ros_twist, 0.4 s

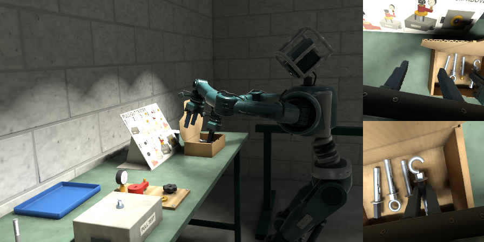R 552 -71 45, 27 0 -96, 0 -100 0, 12. L 579 143 183, 33 -5 -94, -11 -99 2, 59. Base. Camera -92 1714 509, 41 -90 -18, -91 -41 -4

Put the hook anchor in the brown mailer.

right_twist: {linear: {x: 0.001, y: -0.001, z: -0.035}, angular: {x: 0.00, y: 0.00, z: 0.00}}
right_gripper: {position: 0.027}
left_twist: {linear: {x: 0.000, y: 0.000, z: 0.000}, angular: {x: 0.00, y: 0.00, z: 0.00}}
left_gripper: {position: 0.059}
cmd_vel: {linear: {x: 0.000, y: 0.000}, angular: {z: 0.000}}
